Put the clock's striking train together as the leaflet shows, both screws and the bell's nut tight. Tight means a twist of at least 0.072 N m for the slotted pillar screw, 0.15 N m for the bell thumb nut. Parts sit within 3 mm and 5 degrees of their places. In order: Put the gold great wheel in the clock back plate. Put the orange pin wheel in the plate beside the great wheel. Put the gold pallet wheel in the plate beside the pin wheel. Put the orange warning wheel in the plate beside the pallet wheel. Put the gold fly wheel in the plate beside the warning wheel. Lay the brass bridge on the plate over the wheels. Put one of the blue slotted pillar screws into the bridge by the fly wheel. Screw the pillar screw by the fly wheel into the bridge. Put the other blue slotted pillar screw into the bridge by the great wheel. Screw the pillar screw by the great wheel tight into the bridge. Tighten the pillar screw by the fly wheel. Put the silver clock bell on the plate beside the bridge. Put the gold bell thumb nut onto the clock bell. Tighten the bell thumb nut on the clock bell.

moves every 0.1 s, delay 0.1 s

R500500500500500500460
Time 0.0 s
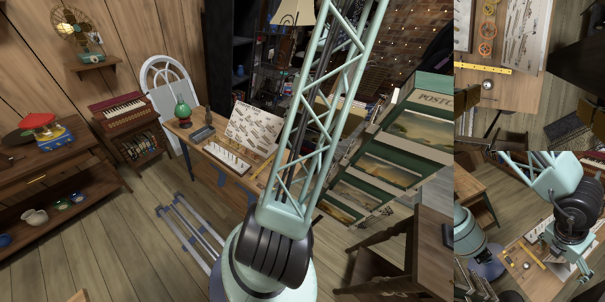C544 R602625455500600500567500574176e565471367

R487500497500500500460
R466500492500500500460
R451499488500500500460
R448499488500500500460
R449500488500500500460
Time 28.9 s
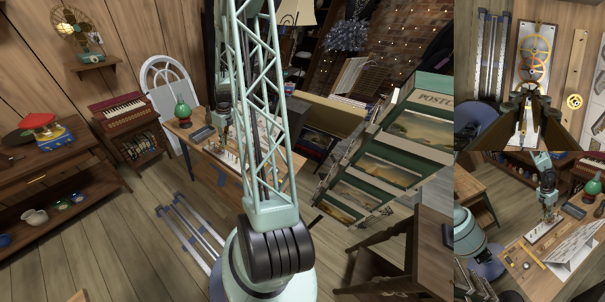C544 R495668439500600500568500574011e506480383

R500505500
R500505500
R500505500
R500504500
R500503500
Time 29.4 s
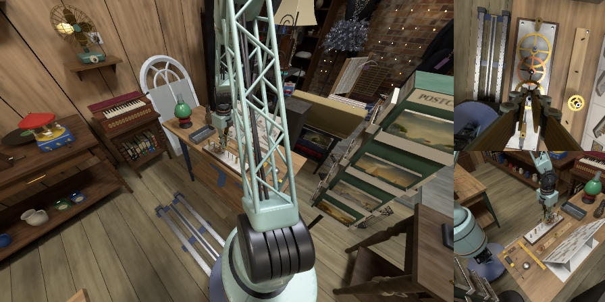C544 R495671440500600500568500574011e505482385

hold
hold
hold
R500507500
R500516500
R500520501
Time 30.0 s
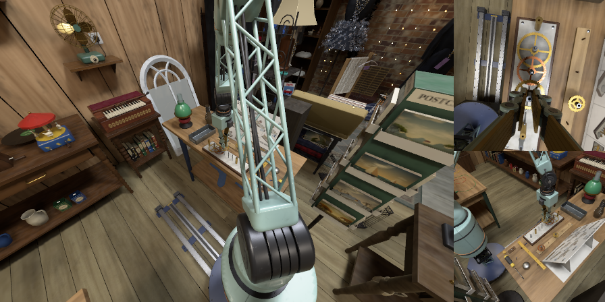C544 R495672440500600500568500574011e505483387

R500518500
R500516500
R500514500
R500510500
R500507501
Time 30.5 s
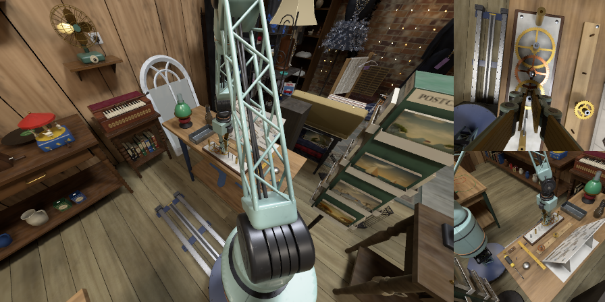C544 R495682439500600500568500574011e504489393

R500504501
hold
hold
R500500500
hold
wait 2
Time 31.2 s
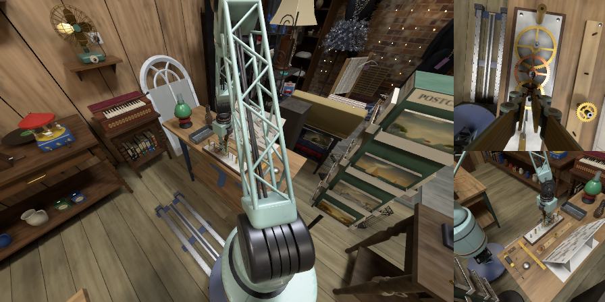C544 R495684439500600500568500574011e504491394

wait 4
R500500500500500500519
hold
hold
hold
R502496500
R508482499
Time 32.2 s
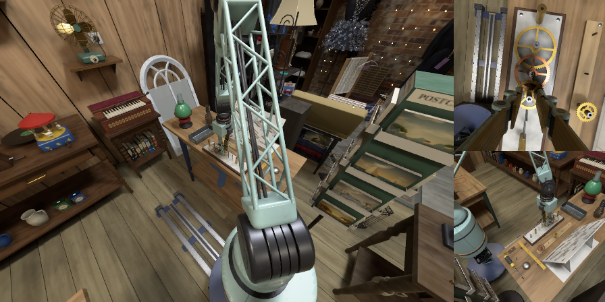C544 R495684439500600500568500574030e504491394

R518469498
R531473496
R542486496
R547496496
R548498494
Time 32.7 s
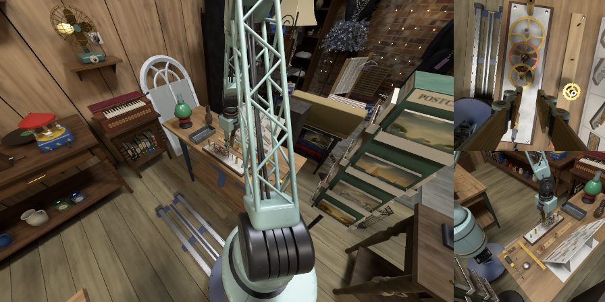C544 R508673438500600501568500574030e514482387

R548501494
R549502494
R548502495
R547502495
R544504495
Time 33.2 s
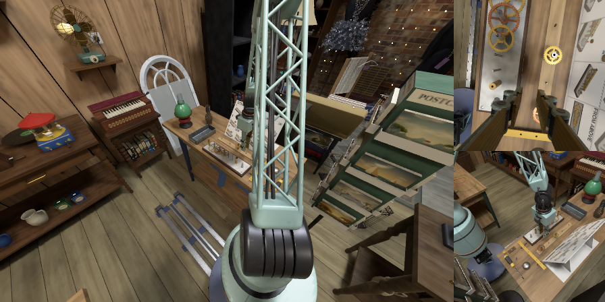C544 R534673435499600500568501574030e532481386

R538507495
R525512497
R513515498
R504510499
hold
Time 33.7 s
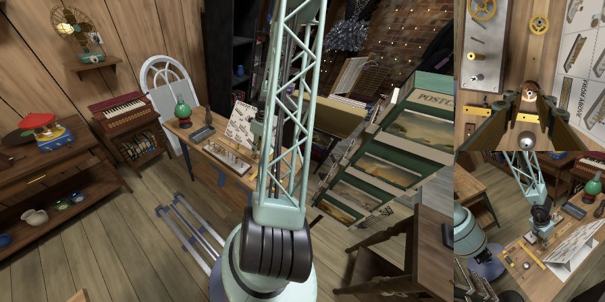C544 R550678433499600500568501574030e544484388

hold
hold
R500507501
R500514501
R500516501
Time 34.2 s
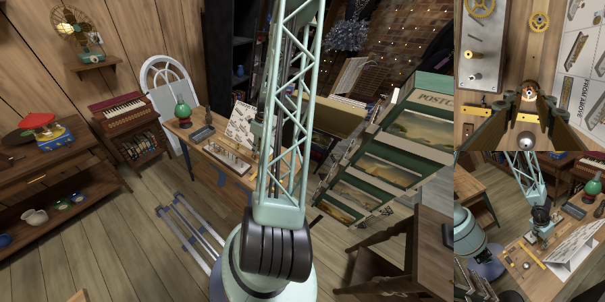C544 R551679433500600500568500574030e544485390

R499513500
R499511499
R500512500
hold
R500502500
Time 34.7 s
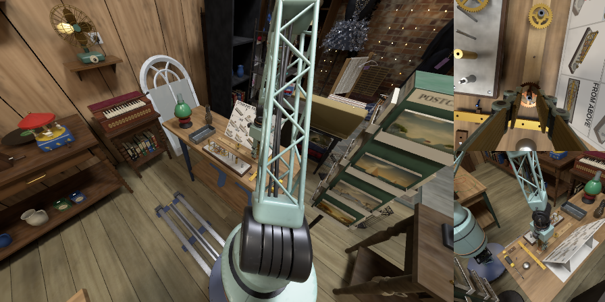C544 R550687433500600500568500574030e544491395

hold
hold
R500500500500499500470
hold
R500500500500500500500
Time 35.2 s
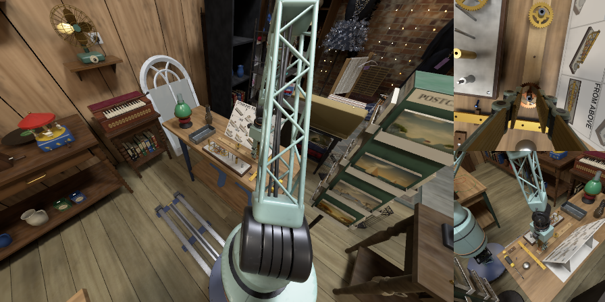C544 R550687433500600500567500574028e544491395

hold
hold
hold
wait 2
R500487500
R500473500
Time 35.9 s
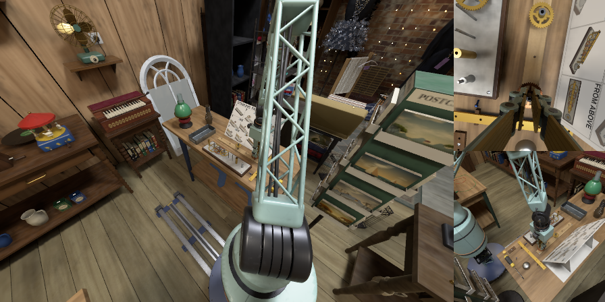C544 R550687433500600500567500574011e544491395

R499459500
R494455501
R478460499
R461471499
R450486500
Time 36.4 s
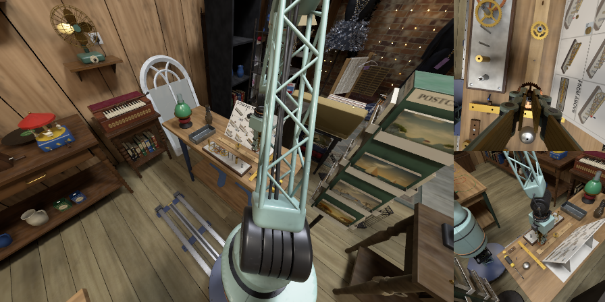C544 R546668433500600501567499574011e539477381

R446494499
R445500499
R445501499
R447502499
R452503499
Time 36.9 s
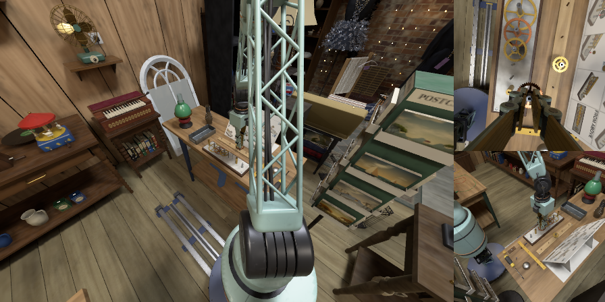C544 R519664433502600500567498574011e520475378

R466507499
R481511500
R493509500
hold
hold
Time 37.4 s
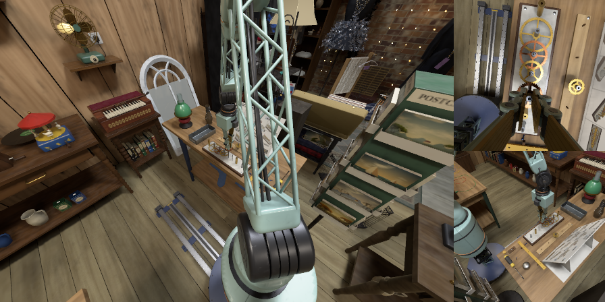C544 R503667432501600500567499574011e510477380

hold
hold
R499501501
R499502501
R500503500
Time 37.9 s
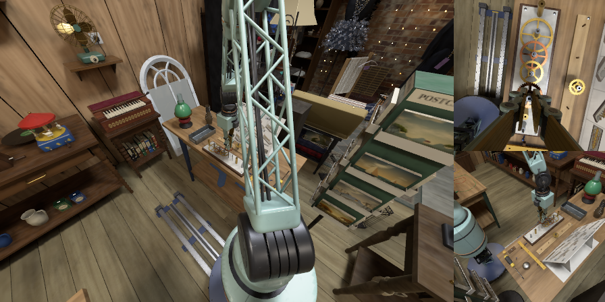C544 R503667433500600500567500574011e511477381

R500504500
R500505500
R500505500
R500505500
R500505500
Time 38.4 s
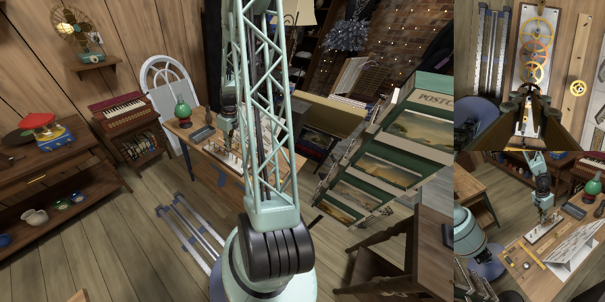C544 R503670433500600500567500574011e510479382

hold
hold
hold
hold
R500508500
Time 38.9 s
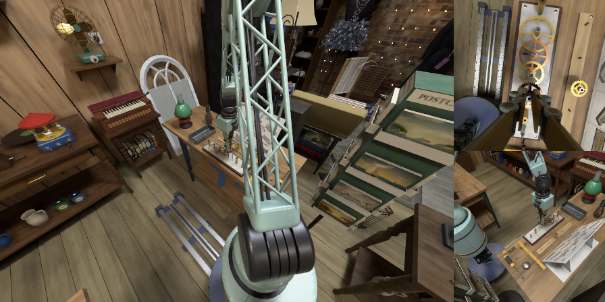C544 R503671433500600500567500574011e510479383

R500516500
R500520500
R500518500
R500516500
R500514500
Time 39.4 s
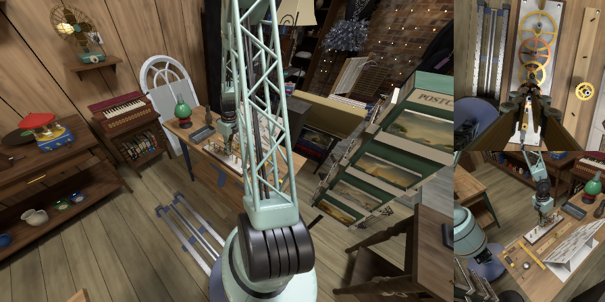C544 R503679433500600500567500574011e509485389

R500510500
R500507500
hold
R500501500
hold
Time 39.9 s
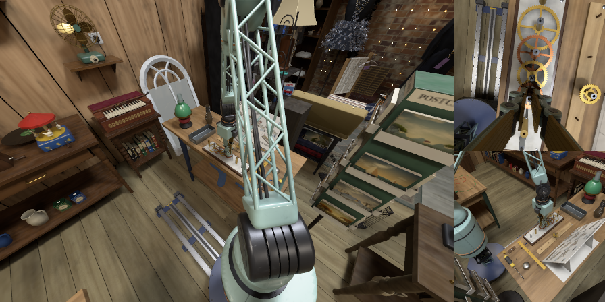C544 R503683433500600500567500574011e509488392

hold
R500501500500500500519
hold
hold
hold
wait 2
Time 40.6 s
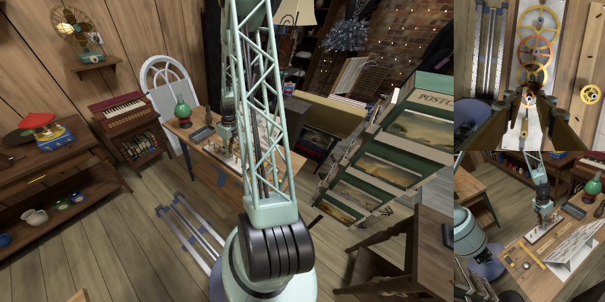C544 R503684433500600500567500574030e509488392

R502491504
R506475509
R513469518
R520479528
R525492537
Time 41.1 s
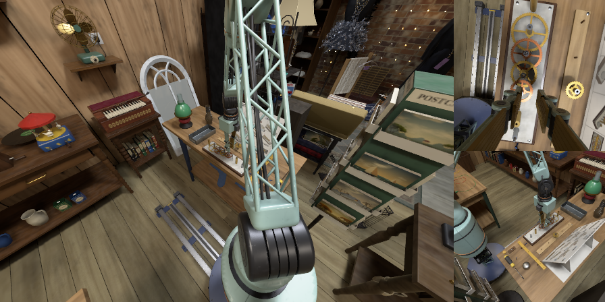C544 R507674438500600501567500574030e512483388

R526498539
R525501537
R523506533
R518510525
R511514514
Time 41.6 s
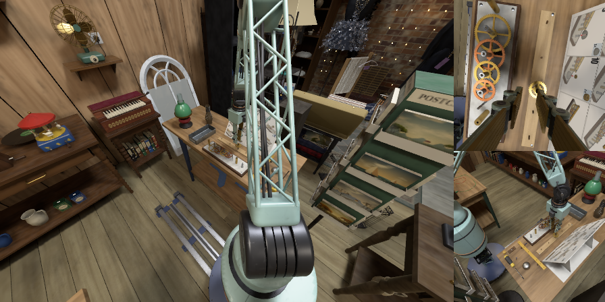C544 R520674457499600499567501574030e521489394

R505513507
R502507502
hold
hold
hold
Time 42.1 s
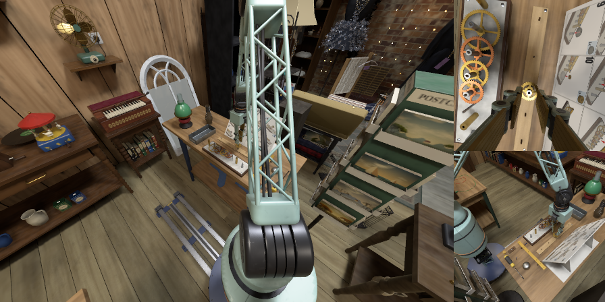C544 R522678460500600500567500574030e523493398

R499506500
R499511500
R500513500
R500511500
R500510500
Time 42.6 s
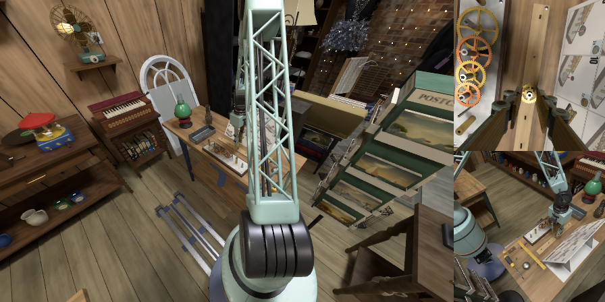C544 R522683460500600500567500574030e523495400

R500510500
R500506500
R500502500
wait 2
R500500500500500500470
hold
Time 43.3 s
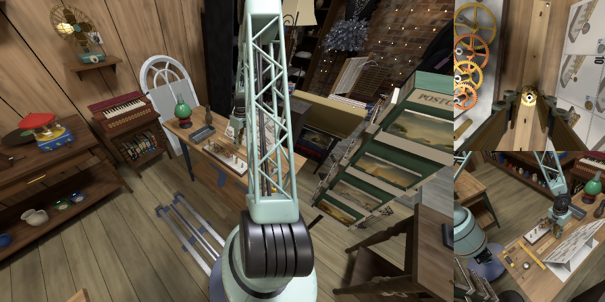C544 R521686459500600500567500574030e523498402

hold
hold
hold
hold
hold
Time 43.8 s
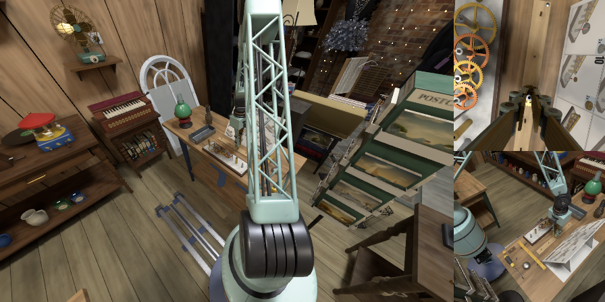C544 R521686459500600500567500574011e523498402

hold
R500487500
R500473500
R500459498
R498455495
R493460480
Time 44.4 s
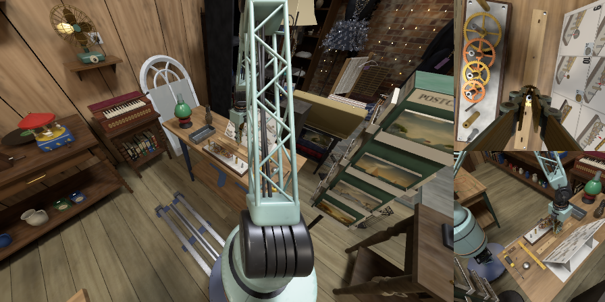C544 R521673459500600501567499574011e523491396

R487471464
R483485454
R481494450
R482501451498500500500
R484503456
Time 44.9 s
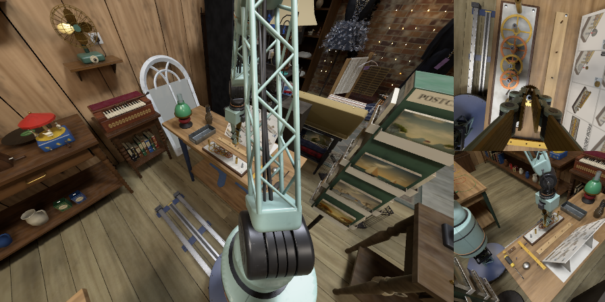C544 R514663438501600502567498574011e518476380

R489507469
R494511483
R498509493
hold
hold
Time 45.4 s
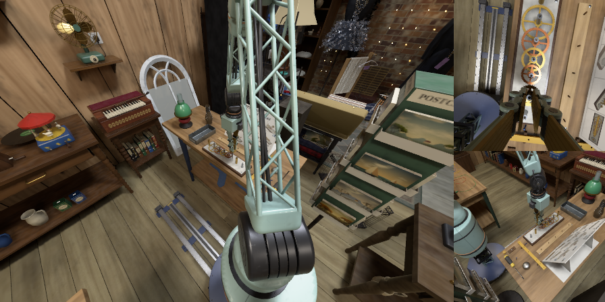C544 R510666426501600500567499574011e515474377

hold
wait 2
R500501500
R500503500
R500505500
R500505500
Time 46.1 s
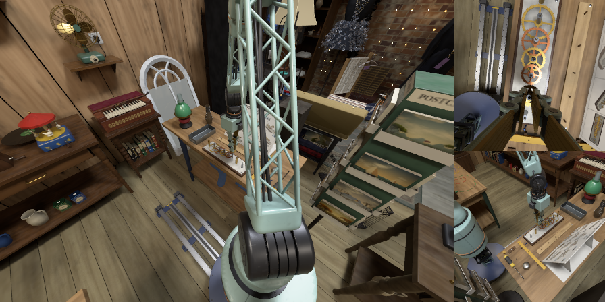C544 R510667426500600500567500574011e515474378

R500505500
R500505500
R500505500
hold
hold
